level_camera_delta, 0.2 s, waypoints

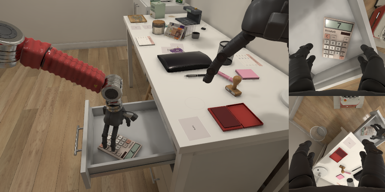R 196 189 286, 0 100 0, -83 0 55, 126, tips 18 -74 147, 18 74 147, -18 74 147, -18 -74 147. L -106 608 535, 0 100 0, -36 0 -93, 124, tips 18 70 147, 18 -70 147, -18 -70 146, -18 70 147. Camera 1191, 1 60 80, 100 -1 0

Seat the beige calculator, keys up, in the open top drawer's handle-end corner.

R500500500 L503519501499515499499t500500500i500500500m500499500r500500500
